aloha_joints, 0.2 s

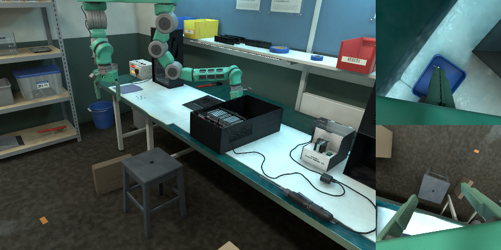R joints -34 15 50 48 120 148 153, 470 78 969, 0 0 -100, 0 -100 0, 104. L joints 96 -21 44 73 153 100 -49, -31 707 772, 5 23 -97, 98 -21 0, 0. Torso joints 310. Base. Camera 1624 810 1454, -87 -23 -44, -27 96 1
[1.673, -0.365, 0.764, 1.275, 2.672, 1.747, -0.849, 0.00, -0.588, 0.257, 0.868, 0.844, 2.088, 2.587, 2.676, 1.00, 0.310, 0.000, 0.000, 0.000]

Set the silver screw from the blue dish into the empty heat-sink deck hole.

[1.667, -0.375, 0.768, 1.292, 2.664, 1.743, -0.811, 0.00, -0.588, 0.258, 0.868, 0.843, 2.088, 2.587, 2.676, 1.00, 0.310, 0.000, 0.000, 0.000]
